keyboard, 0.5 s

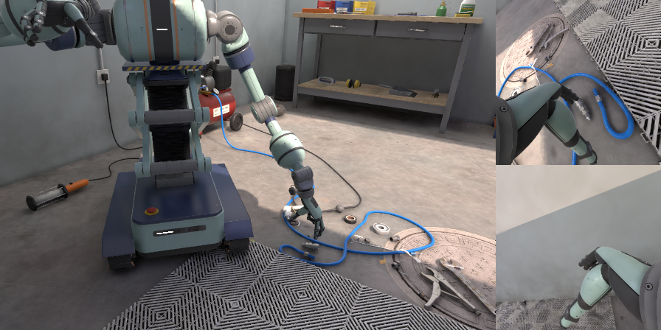R -353 47 723, 53 57 -63, -64 -22 -73, 96, tips 15 -12 123, 21 106 124, 4 106 125, -13 107 122. L 245 756 1148, -31 94 15, -85 -35 39, 96, tips 15 12 123, 24 -106 124, 6 -107 125, -10 -40 66. Camera 844, 1 39 92, 100 -3 0

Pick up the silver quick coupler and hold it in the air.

L> d19 f44 s3 k2 q3 l4
